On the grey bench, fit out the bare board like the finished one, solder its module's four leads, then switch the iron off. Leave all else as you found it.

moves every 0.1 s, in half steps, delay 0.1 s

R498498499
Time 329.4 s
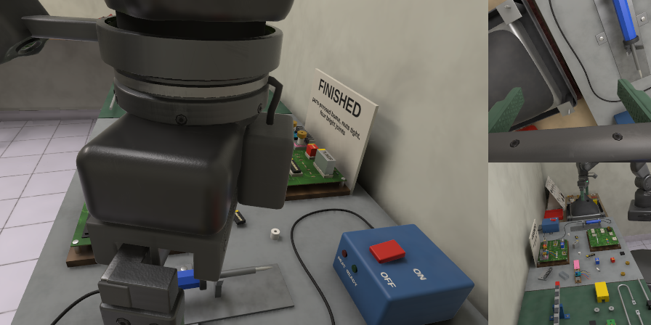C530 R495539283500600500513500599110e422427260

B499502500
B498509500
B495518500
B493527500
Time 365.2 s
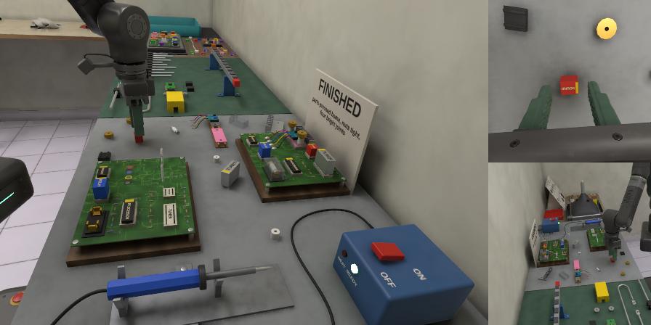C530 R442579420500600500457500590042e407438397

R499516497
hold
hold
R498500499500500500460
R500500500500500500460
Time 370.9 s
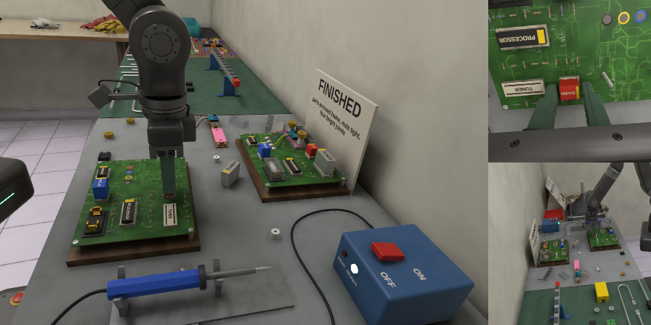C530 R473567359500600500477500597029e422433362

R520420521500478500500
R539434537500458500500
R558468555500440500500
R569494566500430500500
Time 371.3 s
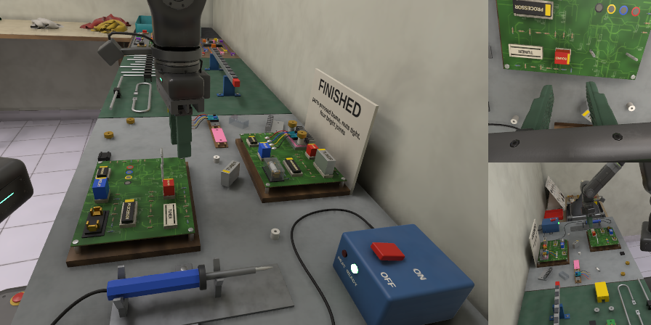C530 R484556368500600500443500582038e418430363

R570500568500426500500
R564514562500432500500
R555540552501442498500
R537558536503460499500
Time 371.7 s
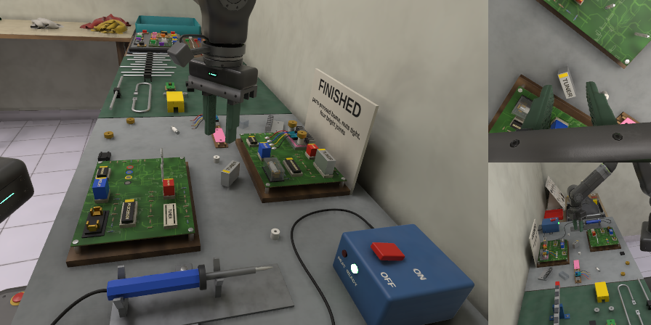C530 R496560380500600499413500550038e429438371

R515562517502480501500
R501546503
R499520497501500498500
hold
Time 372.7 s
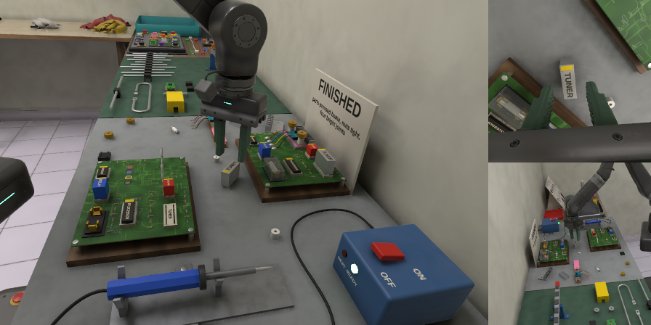C530 R498570382500600500409500542038e435444374

hold
hold
R501524498500498500500
R503550497500496500500
R501550498
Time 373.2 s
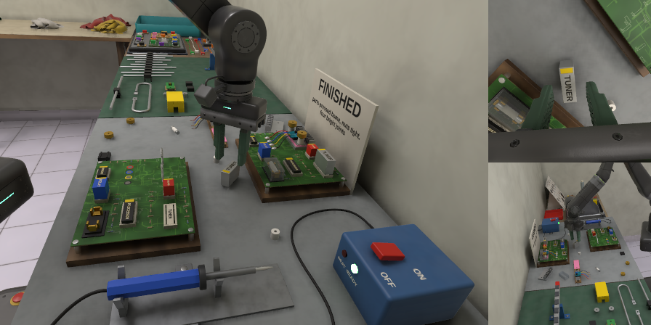C530 R499577382499600500409499540038e439447375

R498534499
R498516499
hold
hold
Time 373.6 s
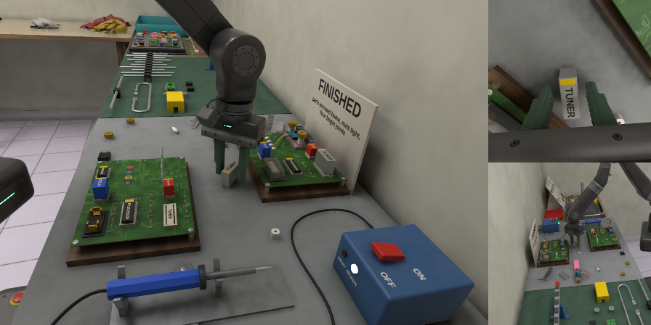C530 R499580382500600500409500540038e441449376

R498498499501500498462
hold
hold
hold
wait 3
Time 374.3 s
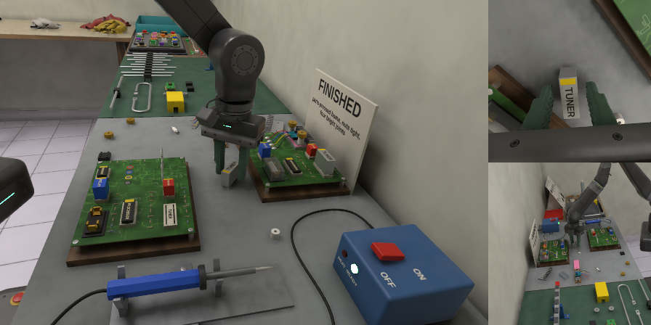C530 R499580382500600500409500540037e441449376

hold
hold
hold
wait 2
R497464497500502500500
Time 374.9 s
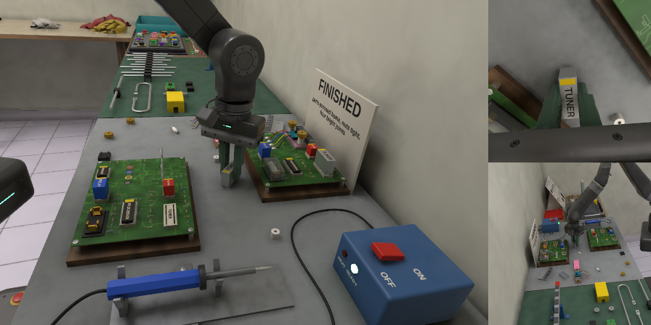C530 R499580382500600500409500540017e441449376

R496432494500508500500
R488424482500530500500
R481436471500552500500
R477460461500568500500
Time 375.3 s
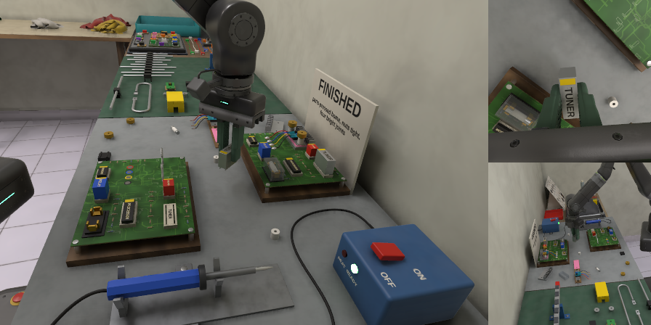C530 R497566379501600500420500560017e432441371

R474482457499576502500
R474494457499580502500
R474494457500580500500
R473494455500580500500
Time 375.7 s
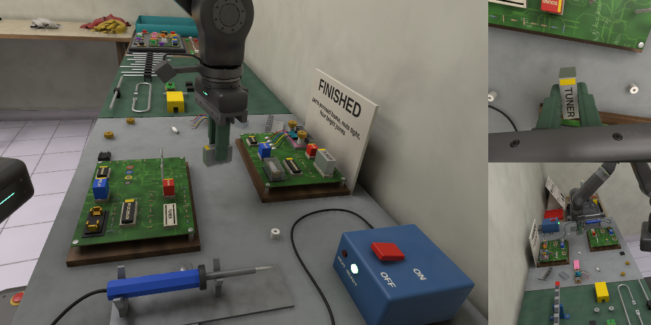C530 R491563368500600500475500597017e428437366

R472494457500580500500
R474494457500580500500
R474494457500578500500
R474494457500578500500
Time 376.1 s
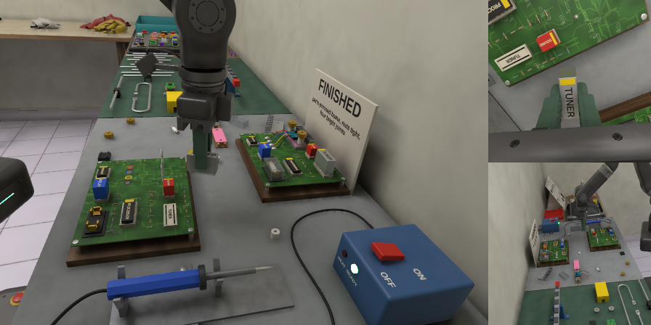C530 R485562359500600500535500594017e425434361

R474494457498580499500
R474494457498580499500
R474494457500580500500
R474496457500580500500
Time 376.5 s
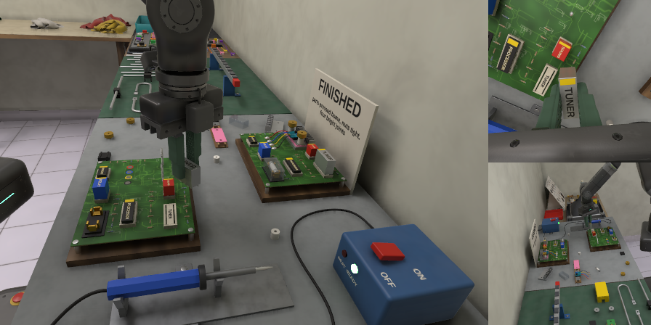C530 R480561351500600500579500562017e421431357

R475502460500574500500
R481524471500554500500
R487542484500532500500
R494532493
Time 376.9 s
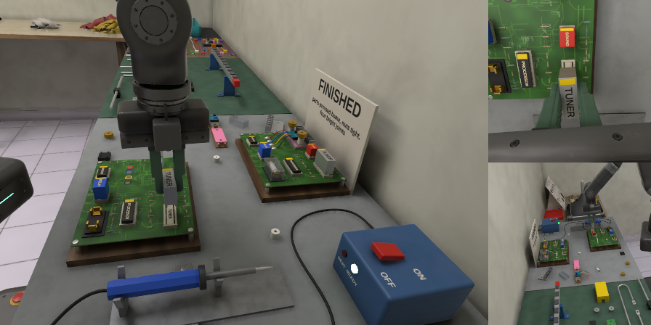C530 R476567344500600500597500523017e423432354

hold
R498498499500500500500
hold
R499500502
R499510502
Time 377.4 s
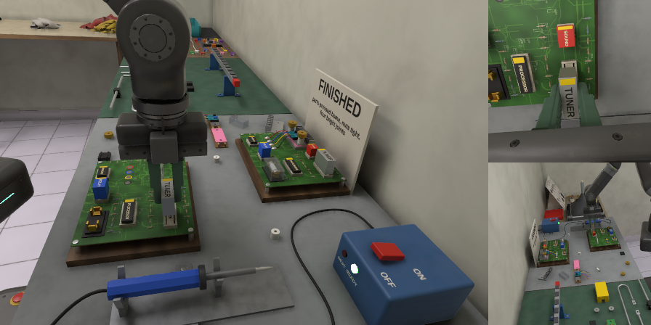C530 R476568344500600500597500523017e425433354

R500522500500502500500
R500524500
R500520500
R498518499
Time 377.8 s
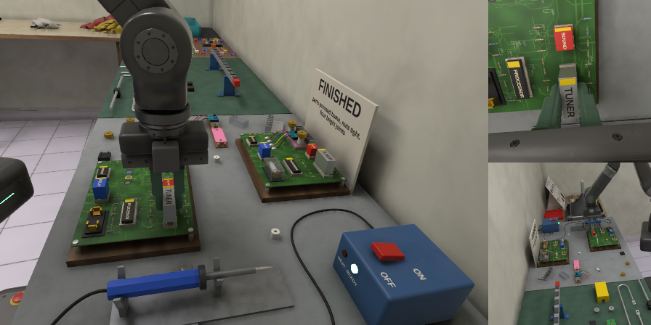C530 R476572344500600500598500522017e428435355

R497522501
R497524501
hold
hold
R497510501
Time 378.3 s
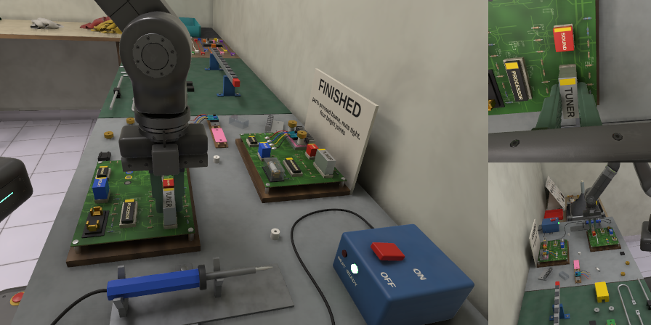C530 R476572344500600500598500522017e429435355

R497498501
R497496501
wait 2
R497494501500500500510
R497494501500500500508
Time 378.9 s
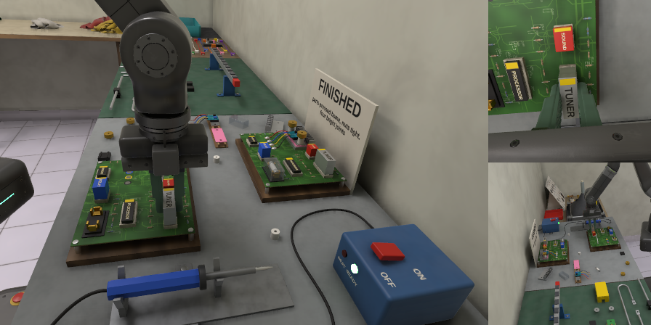C530 R476572344500600500598500522017e428435355

hold
hold
hold
R500498500
R499482502500500500505
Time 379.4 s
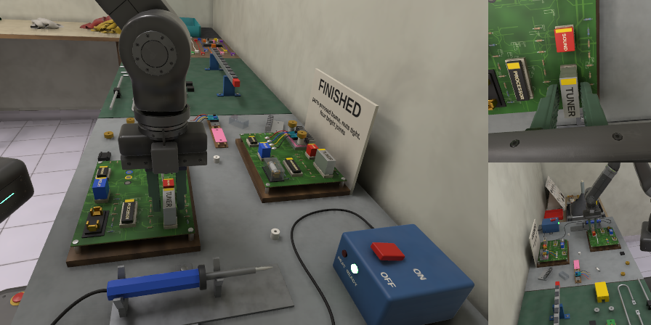C530 R476572344500600500598500522025e428435355

R498448506
R493434529500496500500
R486448568500490500500
R481472598500488500500
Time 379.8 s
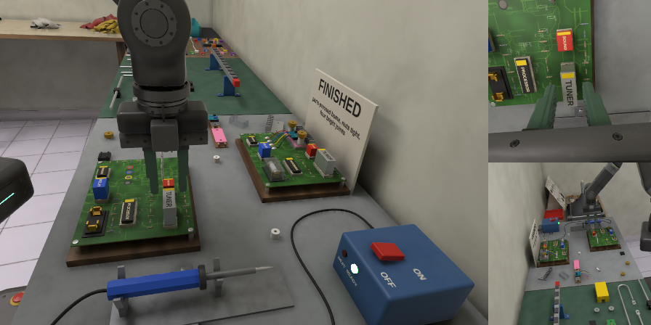C530 R476561349500600500597500524030e417430357

R478494610502488501500
R477508613502486501500
R478514614500486500500
R478514614500486500500
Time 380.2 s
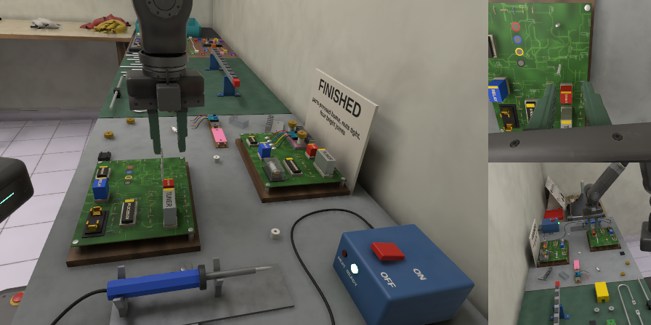C530 R471561377500600499594500535030e414430368

R478514614502486501500
R477512613502486501500
R478512614502486501500
R478512614503486499500
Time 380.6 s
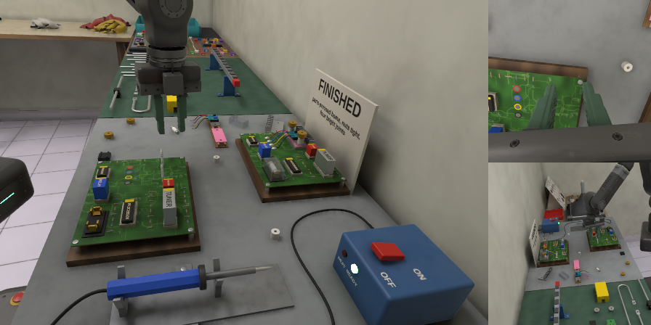C530 R467563399500600499590501544030e413433381

R478514614503486499500
R479512612502486501500
R479512612502486501500
R481522596502490501500
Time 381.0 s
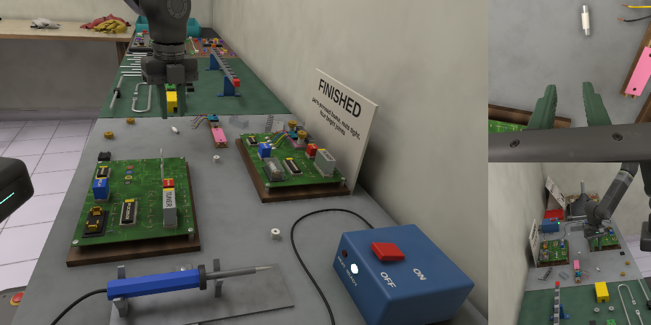C530 R462566425500600499584500553030e411438394

R488538564502492501500
R494538532
R498518510
R498502499
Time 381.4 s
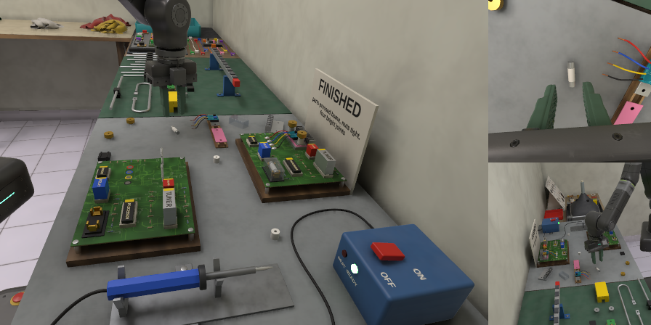C530 R460573437500600500582500558030e413443402

hold
hold
R500526500500502500500
R500550500500506500500
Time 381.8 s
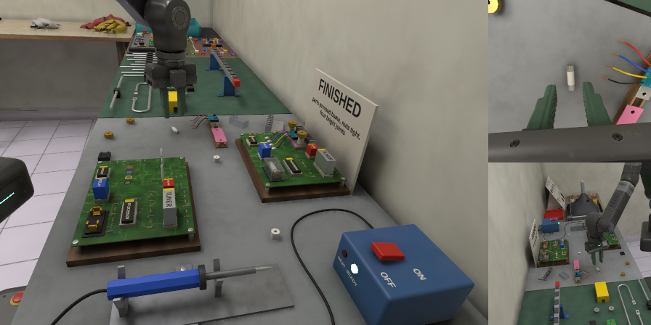C530 R460574437500600500582500557030e414444403

R501550498
R501534498
R499518497
hold
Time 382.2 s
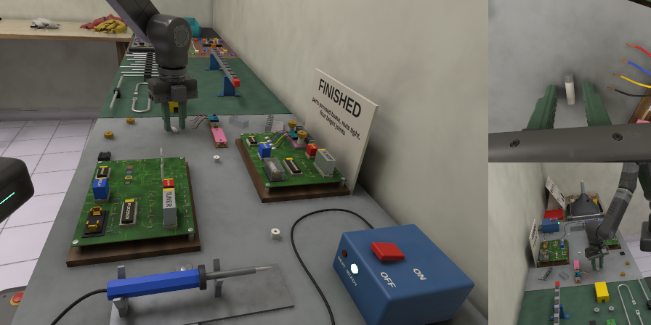C530 R460584437500600500583500555030e417449407

hold
R500498500501500498470
R500498500
R498498499500500500500
